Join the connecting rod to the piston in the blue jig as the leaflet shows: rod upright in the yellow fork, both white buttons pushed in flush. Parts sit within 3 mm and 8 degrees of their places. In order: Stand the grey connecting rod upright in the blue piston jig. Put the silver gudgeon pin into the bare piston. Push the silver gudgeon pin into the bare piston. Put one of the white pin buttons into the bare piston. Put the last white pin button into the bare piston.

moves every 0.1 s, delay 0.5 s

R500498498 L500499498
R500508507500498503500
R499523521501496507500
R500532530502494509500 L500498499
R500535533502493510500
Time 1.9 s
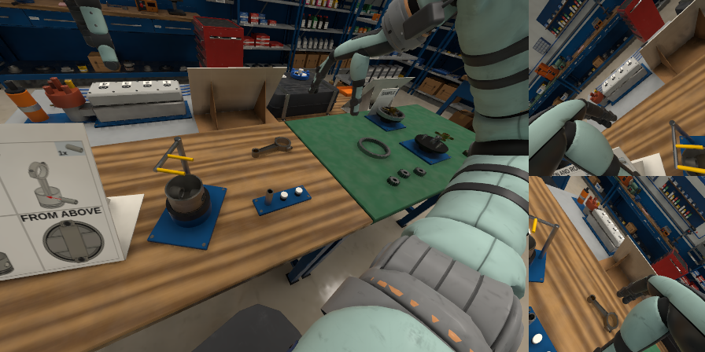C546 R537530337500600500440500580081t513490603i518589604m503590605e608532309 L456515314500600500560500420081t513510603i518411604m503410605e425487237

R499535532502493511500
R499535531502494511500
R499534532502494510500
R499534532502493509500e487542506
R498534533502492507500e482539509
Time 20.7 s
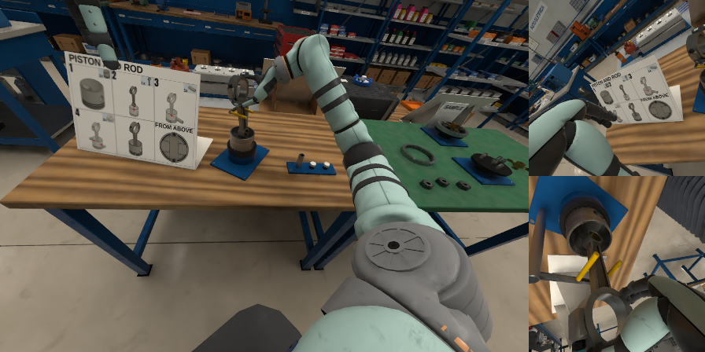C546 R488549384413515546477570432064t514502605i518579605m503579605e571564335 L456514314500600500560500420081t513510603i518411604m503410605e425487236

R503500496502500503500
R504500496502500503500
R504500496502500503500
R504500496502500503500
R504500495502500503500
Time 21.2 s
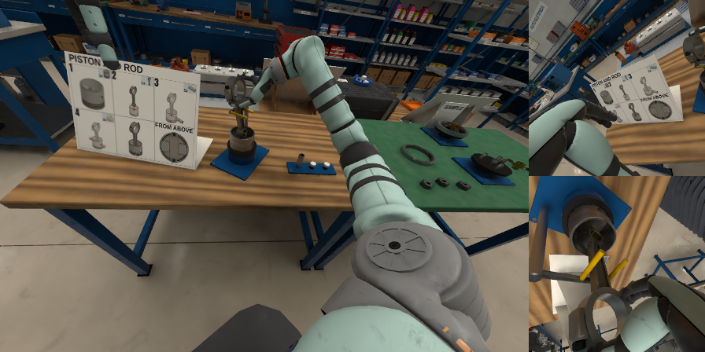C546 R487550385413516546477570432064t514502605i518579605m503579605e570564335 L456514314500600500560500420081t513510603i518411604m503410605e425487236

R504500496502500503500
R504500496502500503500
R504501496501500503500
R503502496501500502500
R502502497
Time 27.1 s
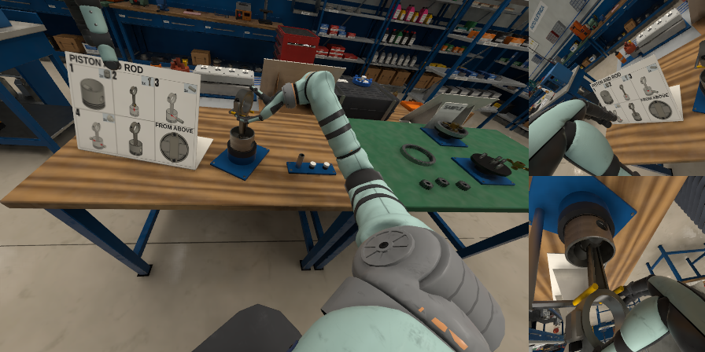C546 R497557381412499547465568436081t513492604i518590604m503586605e580579327 L456514314500600500560500420081t513510603i518411604m503410605e426487237

hold
R502498497
hold
hold
R500498499
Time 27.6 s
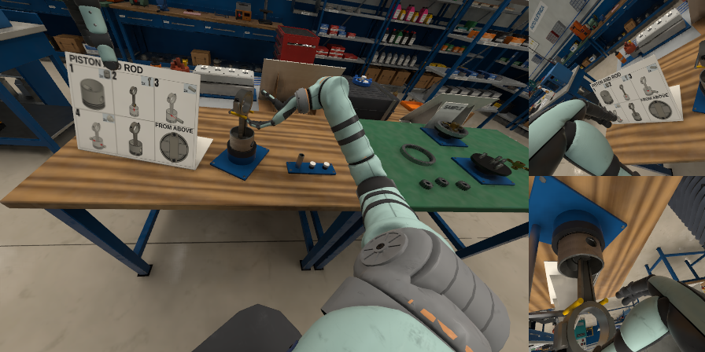C546 R503558378412499547465569436081t513492604i518586605m503586605e585580323 L456514314500600500560500420081t513510603i518411604m503410605e425487237

hold
hold
Ri499500500m500499500
Ri498501500m500488499
Rt500499499i497502499m500467488
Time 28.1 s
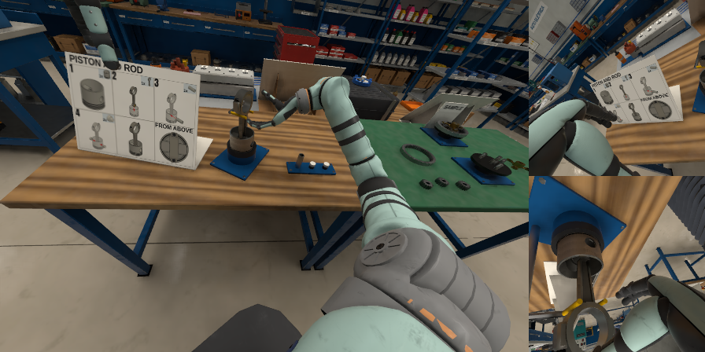C546 R503558378412498547465569436081t513492604i518586605m503586605e585581323 L456514314500600500560500420081t513510603i518411604m503410605e425487237

Rt500498499i496502499m501455469
Rt500497499m502463460
hold
Ri499503499m501495484
hold
hold
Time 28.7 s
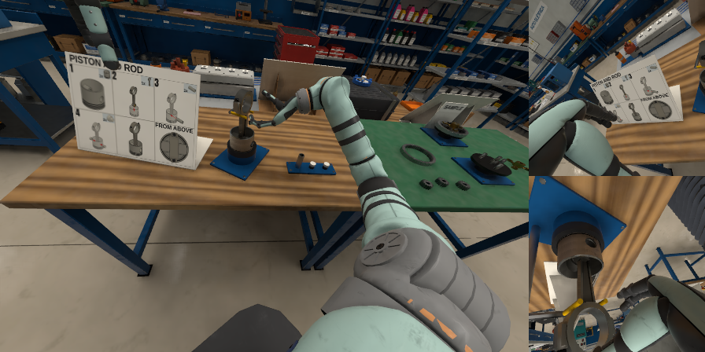C546 R503558378412498547465568436071t513492604i516587605m503564600e585580323 L456514314500600500560500420081t513510603i518411604m503410605e425487237

Rm500500499
hold
R503500498498504501500t500511501i500495501
R510504496494509503500t500516501i500489501
R514507495492513504500t500516501i500489501
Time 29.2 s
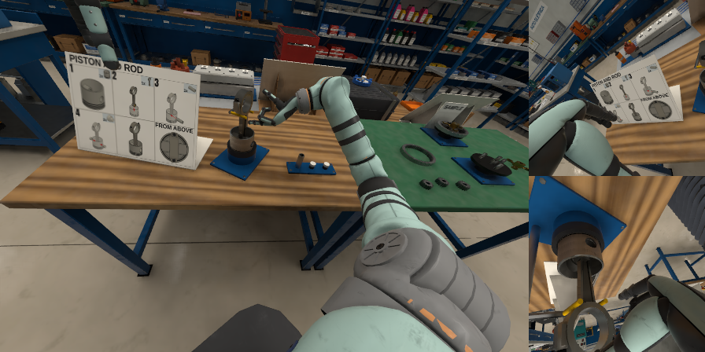C546 R503558378412498547465568436061t513489603i513589604m505537563e585580323 L456514314500600500560500420081t513510603i518411604m503410605e425487237

R515507495491514505500t500513500i500488500
R515507495491514505500t500513500i500487500
R515508496491514505500t500506500i500487500
R514508497491514505500t500505500i500494500
R514508496491514505500i500495500
R515508496491514504500
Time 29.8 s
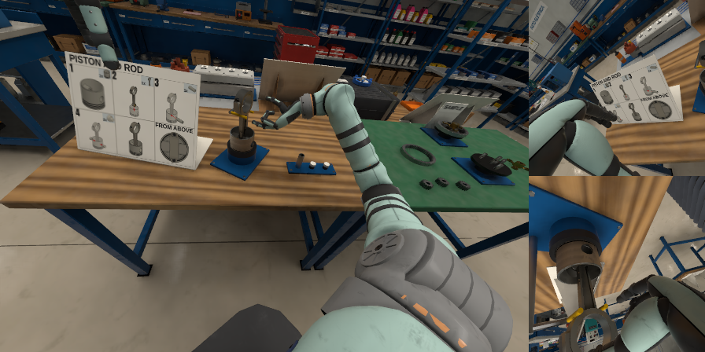C546 R506560377417499555457563436046t513500604i513581605m505537562e589584319 L456514314500600500560500420081t513510603i518411604m503410605e425487237

R515507496491514504500t500503500
R515507496491514505500t500505499i500494499m500500499
R515508497490514505500t500501500i500499500m500499500
R515509497490514505500t500504500i500496500m500500499
R515509496491515505500t500499501i500502501m500500501
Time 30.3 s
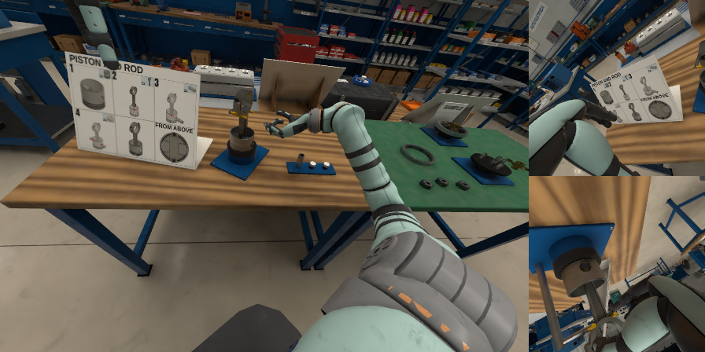C546 R516566376437504577432545442025t513513604i513566605m505537562e596590309 L456514314500600500560500420081t513510603i518411604m503410605e425487237

R515509496491514504500
R515508497491514504500
R515509497491514505500t500499500e500508488
R516510497491514505500i499500500e499509489
R516510497490514505500e500506490
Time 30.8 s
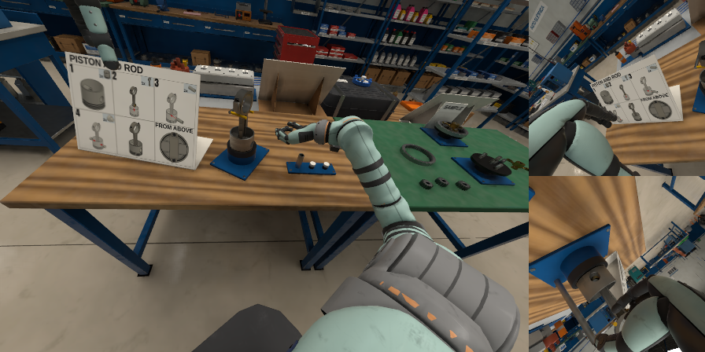C546 R526572376459516590415528457020t513517604i513561605m505536562e601594299 L456514314500600500560500420081t513510603i518411604m503410605e425487237

R516509497490514505500e500505491
R516509497491514504500
R516510497491514504500
R516509498490514505500
R516509498490514505500
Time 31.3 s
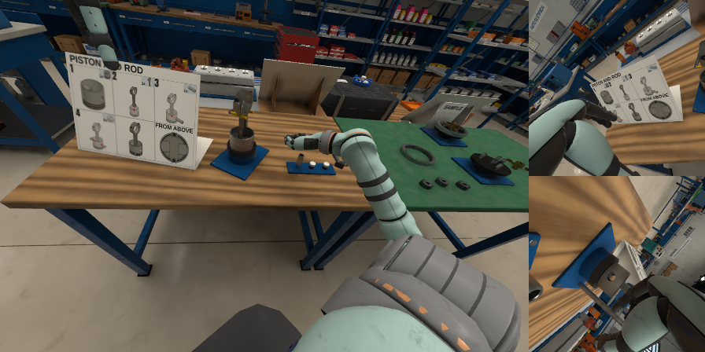C546 R535578375483530594403514478021t513516605i513563606m505537563e603597292 L456514314500600500560500420081t513510603i518411604m503410605e425487237

R512507498493511503500
R505502498497505501500
hold
hold
hold
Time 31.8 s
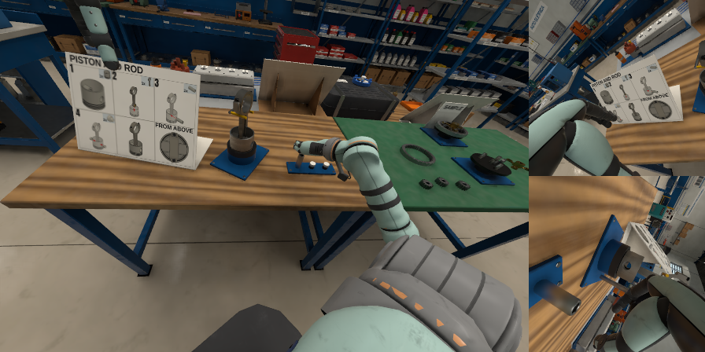C546 R545585374504547588400502504021t513516605i512563606m505537563e603600287 L456514314500600500560500420081t513510603i518411604m503410605e425487237

R500498499
R497504499
R492515500e487514497
R491519501e485517494
R495516500501501500500e491511493
R499513498e495507493
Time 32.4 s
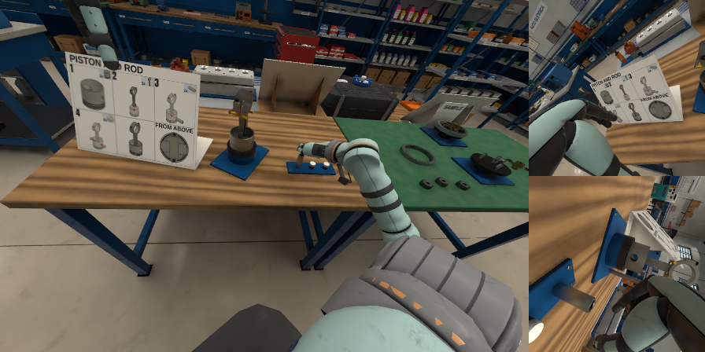C546 R549588373511553584401500513021t513516605i512563606m505537563e604600286 L456514314500600500560500420081t513510603i518411604m503410605e425487237

R501512498500500500500e495507493
R500512498
R500512498
R500508499
hold
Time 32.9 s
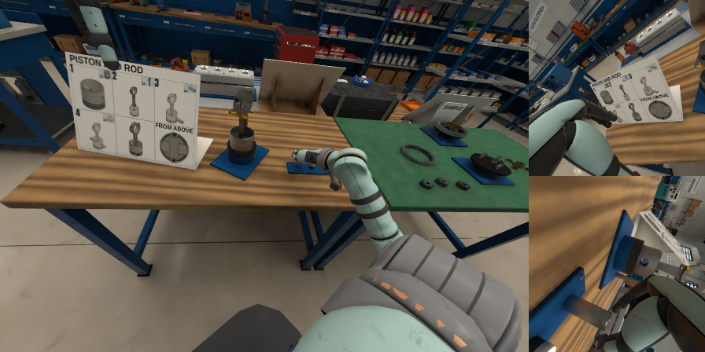C546 R546596374512552585401500514021t513516605i512563606m505537563e599606283 L456514314500600500560500420081t513510603i518411604m503410605e425487237

R499499499
hold
hold
hold
hold
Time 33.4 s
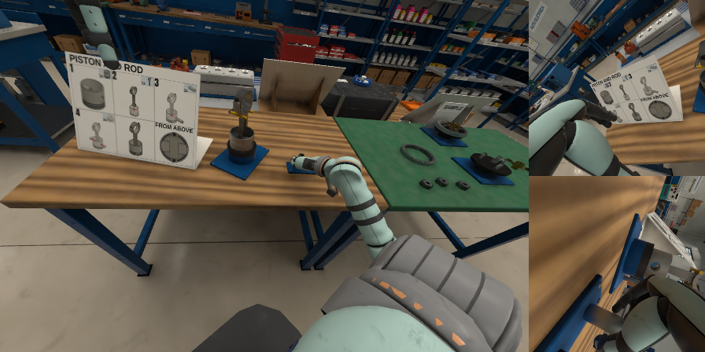C546 R546603374512552584401500514021t513516605i512563606m505537563e597609279 L456514314500600500560500420081t513510603i518411604m503410605e425487237

R499498499
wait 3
Rt500506500i500493500
hold
Rt500506500i500493500
Rt500505500i501493500
Rt500505500i501493500
Rt500505500i501493500
Rt500504499i500495498m500500499
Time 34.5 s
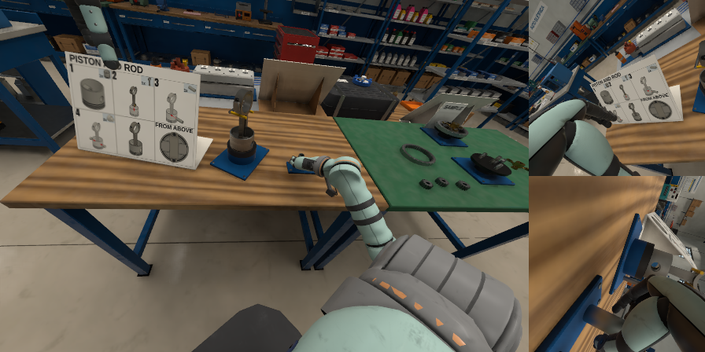C546 R546603374512552584401500514020t513516605i512562606m505537563e597609279 L456514314500600500560500420081t513510603i518411604m503410605e425487237

R500498499t500508497i501491496m500500498
Rt501513496i502487495m500500497
hold
Rt501514496m500500497
hold
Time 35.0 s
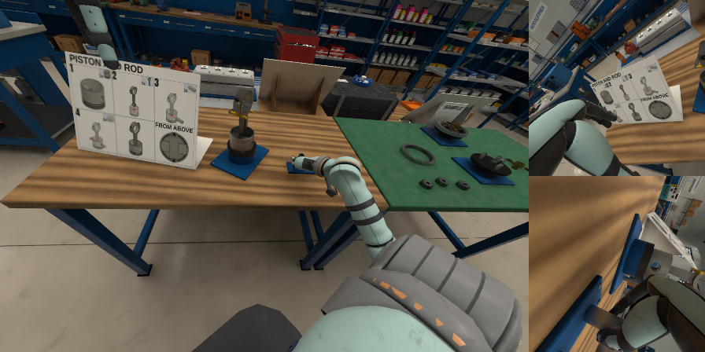C546 R546603374512552584401500514010t513523605i513554606m505537563e597609279 L456514314500600500560500420081t513510603i518411604m503410605e425487237

Rt501513496m500500497
hold
hold
R500492499i502487496m500500497
R500486499
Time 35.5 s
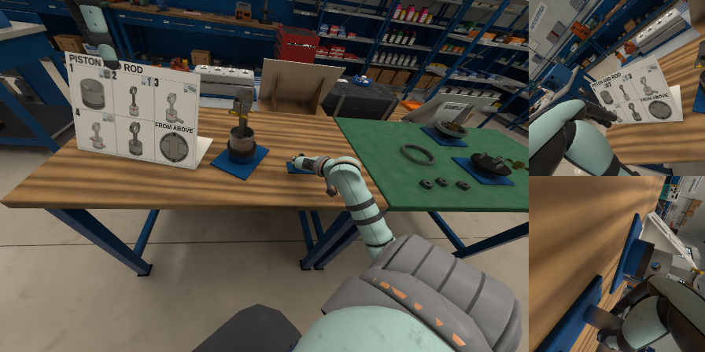C546 R546603374512552584401500514009t513523605i513552605m505537560e597609279 L456514314500600500560500420081t513510603i518411604m503410605e425487237

R499483498
R499482498499502501500t501512497m500500498
R496485499497506506500
R492491499496510510500e482511507
R491495499495512511500e477514506
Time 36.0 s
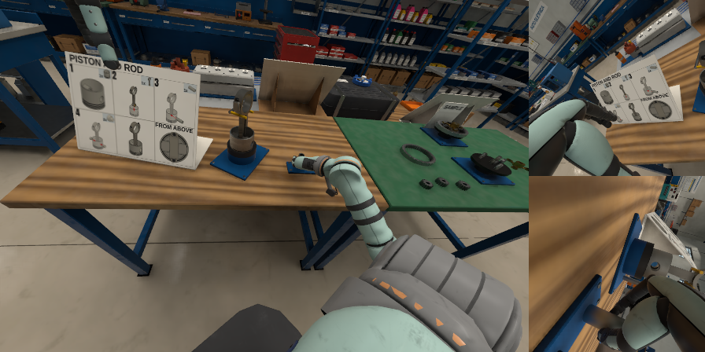C546 R546602374512552584401500514009t513524604i513552606m505537556e597608280 L456514314500600500560500420081t513510603i518411604m503410605e425487237

R490496499495512511500e478513506
R491496499495512511500e478512506
R491497498495512511500e477511506
R491497498495511511500e476510506
R492496499495511511500
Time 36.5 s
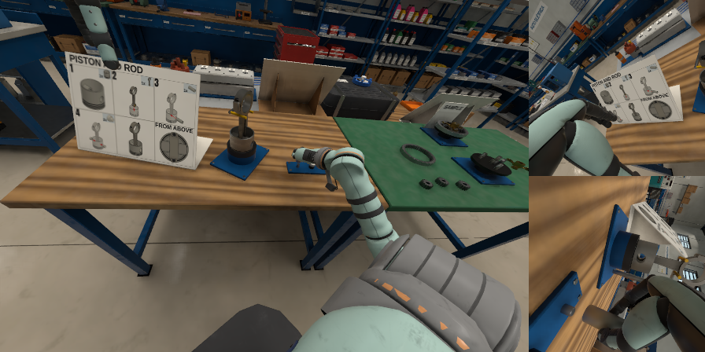C546 R544595374514557581403492523009t513523604i514552606m505537553e595608284 L456514314500600500560500420081t513510603i518411604m503410605e425487237

R492496499494512511500
R492497499494512511500
R492497499494511511500
R492496499493511511500
R493496499493511511500
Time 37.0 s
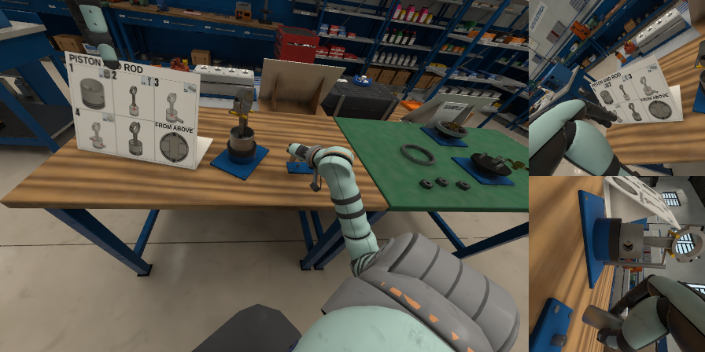C546 R539595374518569570414476546009t513523604i514552606m505537553e583615287 L456514314500600500560500420081t513510603i518411604m503410605e425487237

R493496500493511511500
R493497500493511511500
R493497499493511511500
R494496499492510511500
R494496500492510511500
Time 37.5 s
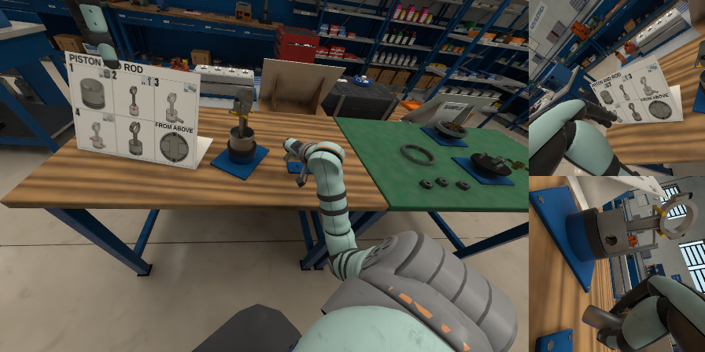C546 R535594374516580557433466567009t513523604i514552606m505537553e569618291 L456514314500600500560500420081t513510603i518411604m503410605e425487237

R494496500493511510500
R494496499493511510500e479496507
R494497499492510511500t502513497m500501499e486495508
R494497499492510511500e485494507
R494496499492511511500e485494507
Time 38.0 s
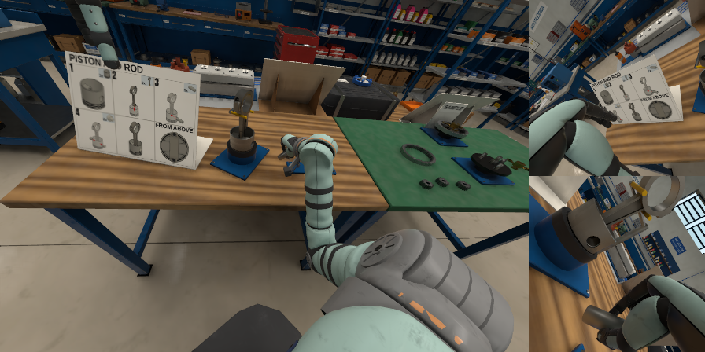C546 R531594374508591542457465583009t513523604i514552606m505537553e555619295 L456514314500600500560500420081t513510603i518411604m503410605e426487237

R494496499492511511500e489495508
R494497499493510510500e491495508
R494497499493510510500e491495507
R494496499492511511500e491494507
R494496499492511511500e490494506
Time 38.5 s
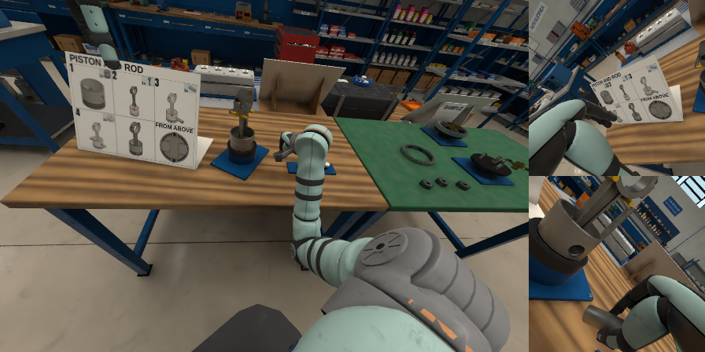C546 R527594374495596527482472594009t513523605i514552606m505538553e544617299 L456514314500600500560500420081t513510603i518411604m503410605e426487237

R494497498492511511500e489494505
R494497498492510511500e488495505
R494496498492510510500e482493504
R494496498492511510500
R494497498493511511500
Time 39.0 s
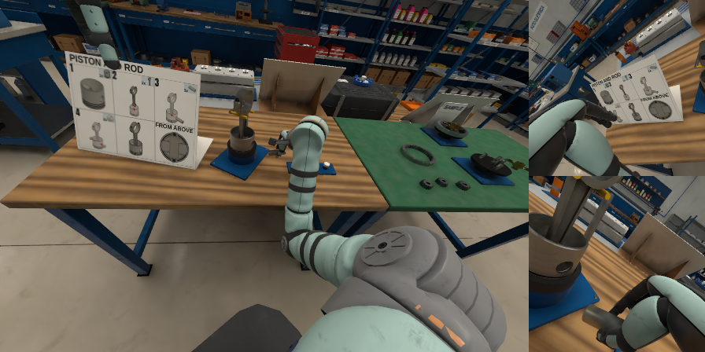C546 R524593374480597516504485599009t514523605i514552606m505538552e538614302 L456514314500600500560500420081t513510603i518411604m503410605e426487237

R494497498493511511500
R493497498492510510500
R492497499492510510500
R489497502495508507500
R486497504497504503500
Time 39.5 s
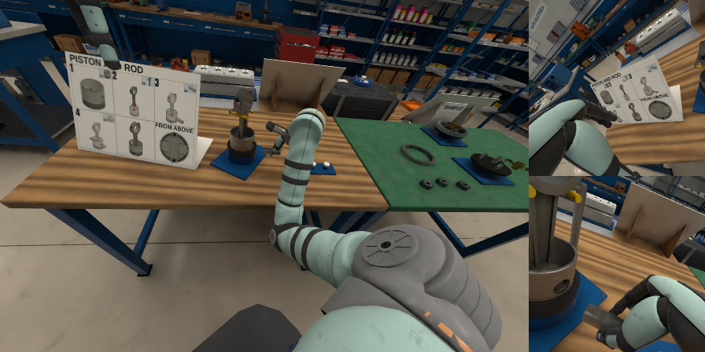C546 R520592373460592506528506596009t514523605i514552606m505538552e528610304 L456514314500600500560500420081t513510603i518411604m503410605e426487237

R491497502
R498497500500501501500
R500498499
hold
hold
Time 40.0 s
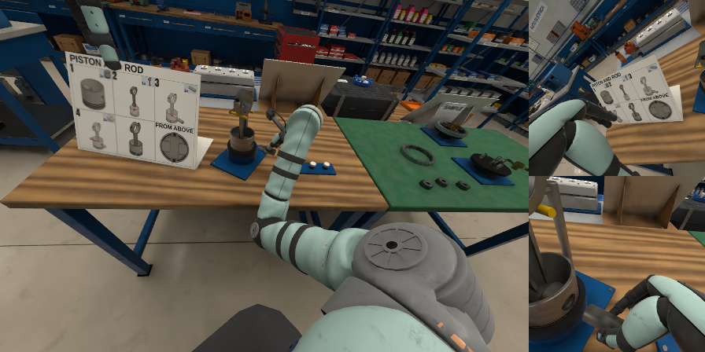C546 R515592374444583503542525587009t514523605i514552606m505538552e516604304 L456514314500600500560500420081t513510603i518411604m503410605e426487237

R498498499501499501500
R495498500501498502500
R495498500
R495498501501499501500
R495498501
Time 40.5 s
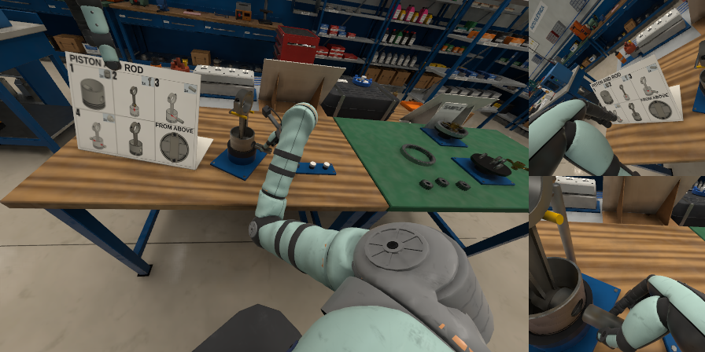C546 R512592375443582503544527586009t514523605i514552606m505538552e515604304 L456514314500600500560500420081t513510603i518411604m503410605e426487237

R495497501
R494497502
R493498502
R492498502e505501503
R492498502
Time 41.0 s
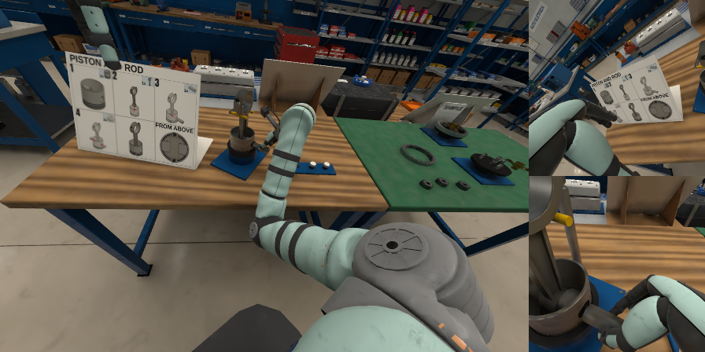C546 R510592376441581503541527587009t514523605i514552606m505538552e516604304 L456514314500600500560500420081t513510603i518411604m503410605e426487237

R491498502
R492497503
R495497501
hold
hold
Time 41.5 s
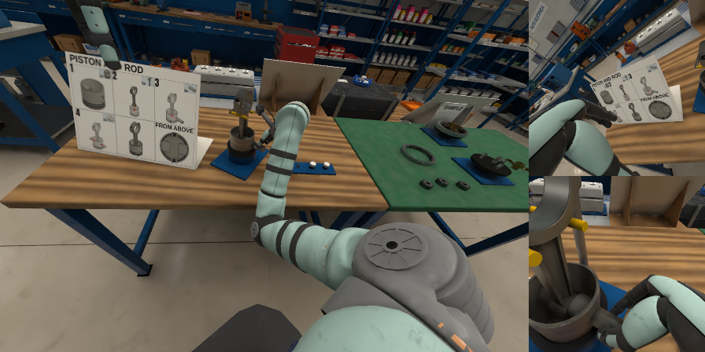C546 R506592377441581503541527587009t514523605i513552606m505538552e517604305 L456514314500600500560500420081t513510603i518411604m503410605e426487237

hold
Rt501507498i501494498
Rt499500500i500499500
Rt500499500i500501500
Rt500498500i500501500
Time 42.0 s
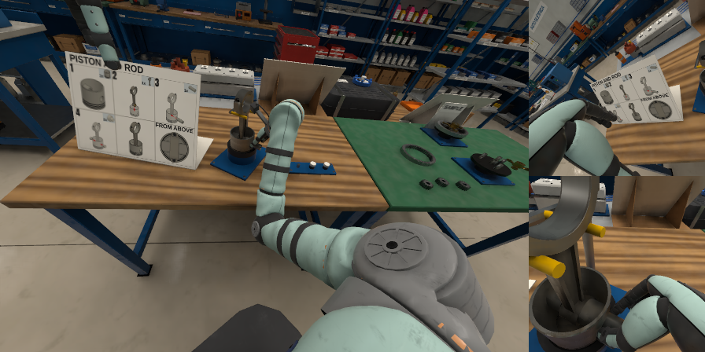C546 R503592379441581503541527587009t514523605i513552606m505538552e517604306 L456514314500600500560500420081t513510603i518411604m503410605e426487237

Rt500498500i500502500
Rt500497500i500502500
Rt500495500i500507499m500499504
Rt499497500m500498506
Rt499499500i499507499m500499507
Ri499502500m500500505
Ri500499501m500500504
Rm500500503
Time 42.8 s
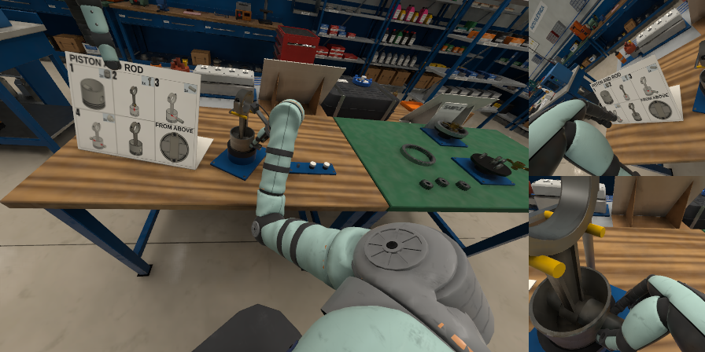C546 R503592379441581503541527587013t514521605i513555606m505538552e517604306 L456514314500600500560500420081t513510603i518411604m503410605e426487237

Ri500498500
hold
hold
R504491496
R507483494500501500500
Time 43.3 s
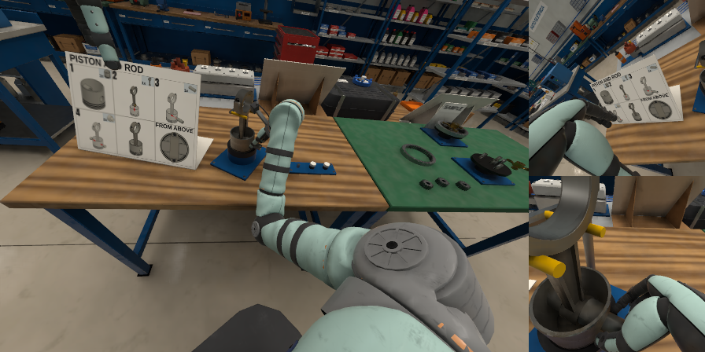C546 R503592379441581503541527587018t513518605i513562606m505536561e517604306 L456514314500600500560500420081t513510603i518411604m503410605e426487237

R505478494
R502476496
R497478499500500499500
R492482501
R488489504
R485496506e506500505
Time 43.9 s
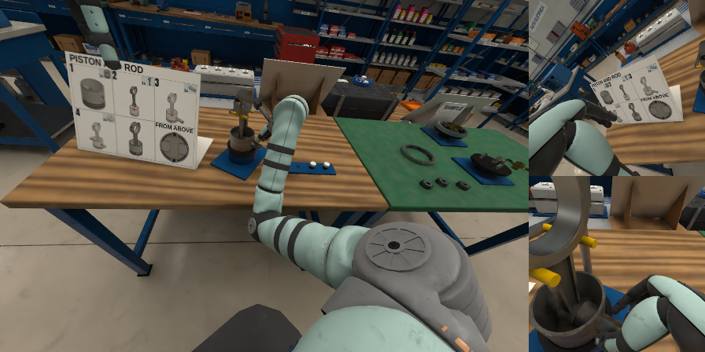C546 R505587378441580503542527587017t513518605i513560605m505536562e514601306 L456514314500600500560500420081t513510603i518411604m503410605e426487237

R484499507e509503505
R484500507
R487500507
R491499506
R496499504
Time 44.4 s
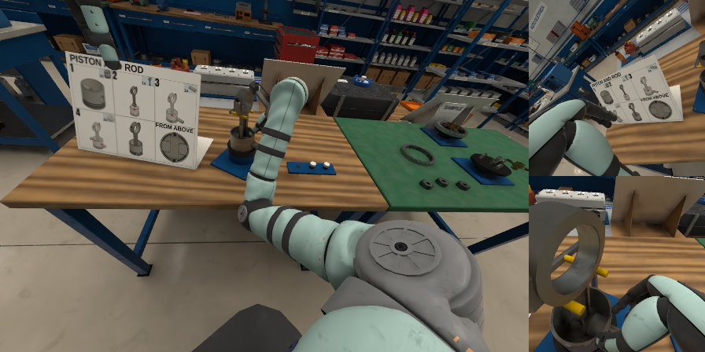C546 R501579379441581503542527587017t513518605i513560605m505536562e508593310 L456514314500600500560500420081t513510603i518411604m503410605e426487237

R499498503
R500497502
R501497501
R500498498t502501499
R499498496
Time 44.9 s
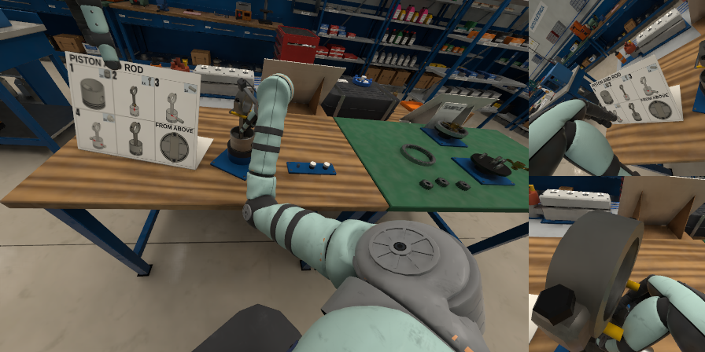C546 R495580383441581503542527587017t512518605i513560605m505536562e511593312 L456514314500600500560500420081t513510603i518411604m503410605e426487237

hold
hold
hold
R498497495t501499500
R498497494
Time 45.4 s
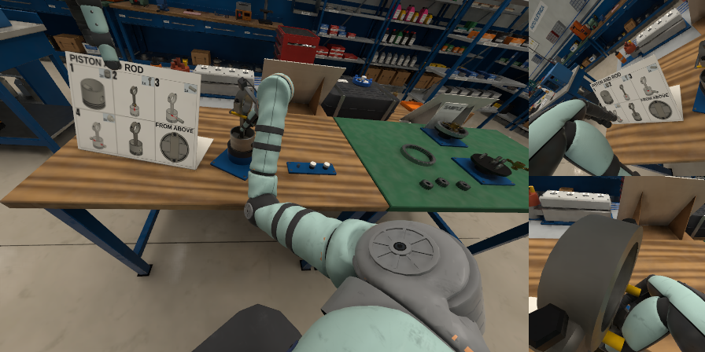C546 R495580385441581503542527587017t512519604i513560605m505536562e511593313 L456514314500600500560500420081t513510603i518411604m503410605e426487237

R497496493
R496496493
R496496493t501498501
R496496493t501497501
hold
R496497496
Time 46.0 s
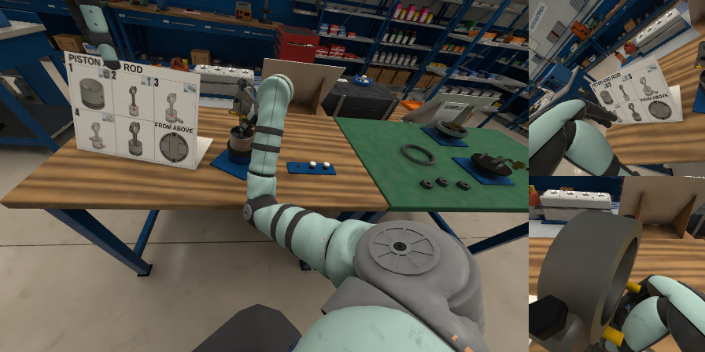C546 R494580383441580503541528587016t513520604i513560605m505536562e510593311 L456514314500600500560500420081t513510603i518411604m503410605e425487236

R497497498
R498497499t501498500
R498497499
hold
hold
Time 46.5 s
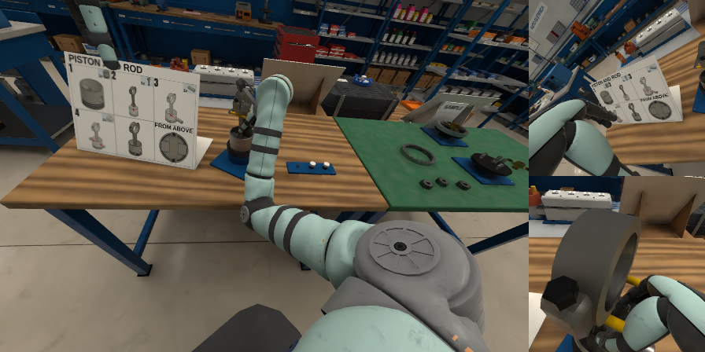C546 R493580382440580503541528587017t513519605i513561605m505536562e508594310 L456514314500600500560500420081t513510603i518411604m503410605e425487236

R503497498
R509497497500500498500
R515498493
R519498490t500501500
R521498489e500502498
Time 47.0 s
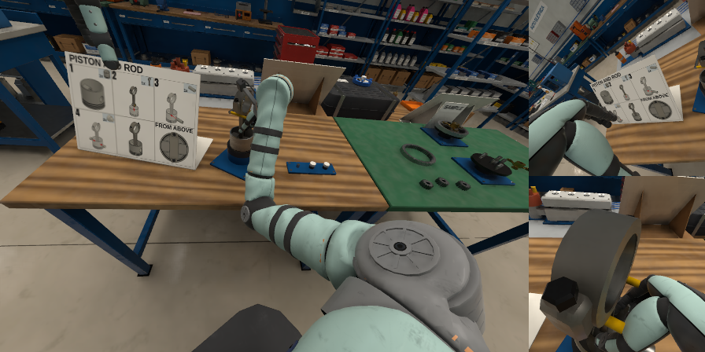C546 R494580382440580503541527587018t512518605i513560605m505536562e509594311 L456514314500600500560500420081t513510603i518411604m503410605e425487237

R520498489e500502499
R513499493t499501500
hold
hold
hold
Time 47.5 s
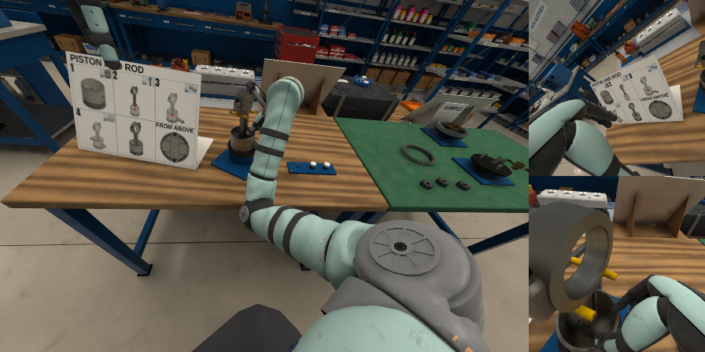C546 R501580379441581503541527587019t513517605i513560605m505536562e509594310 L456514314500600500560500420081t513510603i518411604m503410605e426487237

R505497495
R511497493
R513498492
R511499492
R505506493
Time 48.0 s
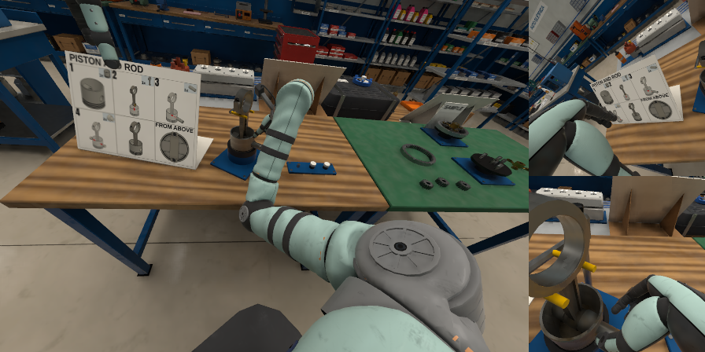C546 R506580377442581503542527587018t513518605i513560605m505536562e508594310 L457514314500600500560500420081t513510603i518411604m503410605e426487237

R499514493
R497517493
R496517493e514519489
R496517493e516519489
R496515494e518518491
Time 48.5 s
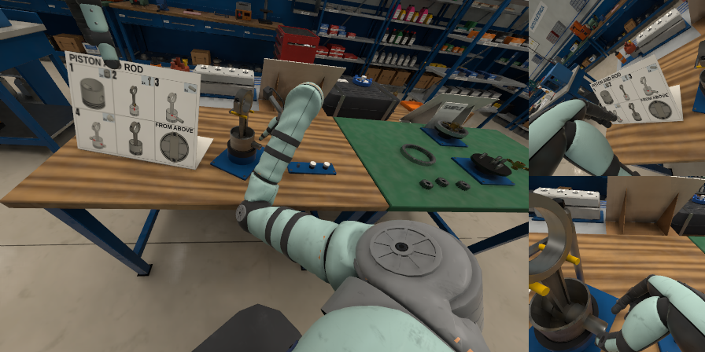C546 R511580374441581503542527587017t513518605i513560605m505536562e506593309 L457514314500600500560500420081t513510603i518411604m503410605e426487237

R493508498e517513497
R489501503e511505503
R487499505e506500504
R487498505
R489496505
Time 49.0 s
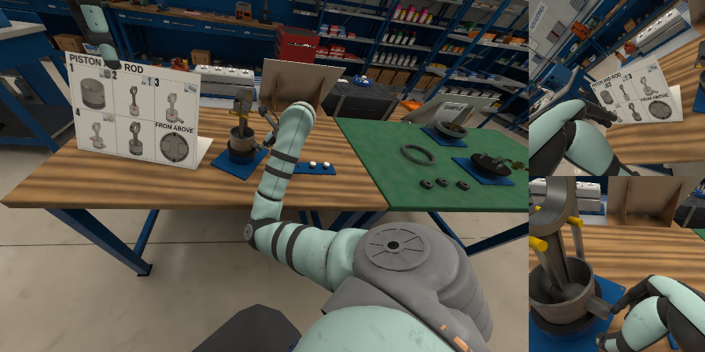C546 R509591371442581503542527587017t513518605i513560605m505536562e512603302 L456514314500600500560500420081t513510603i518411604m503410605e426487237

R491494503
R493495502
R495497501
R496498501
R496498501
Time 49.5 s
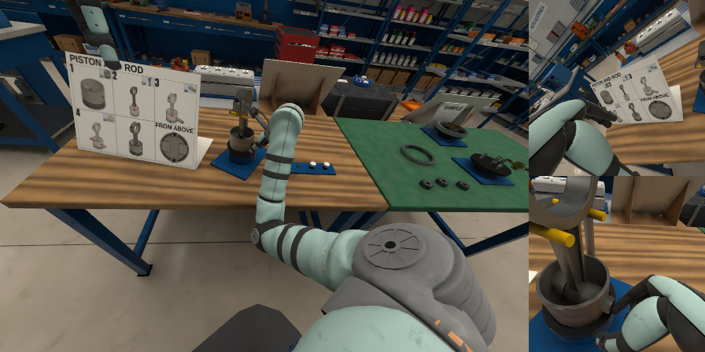C546 R503592374442581503542527587017t513518605i512560605m505536562e517606303 L456514314500600500560500420081t513510603i518411604m503410605e426487237

hold
R499498499
hold
hold
R517499490
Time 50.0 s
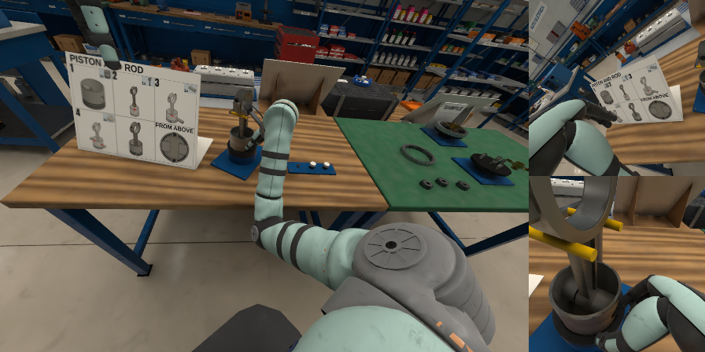C546 R499591376442581503542527587017t513518605i513560605m505536562e517605304 L456514314500600500560500420081t513510603i518411604m503410605e426487237

R532499483i501501501
R524499487i500501500
hold
Ri500499500
R500498499
R501498499500500498500t500501500i500499500
R508498501501497493500e511502507
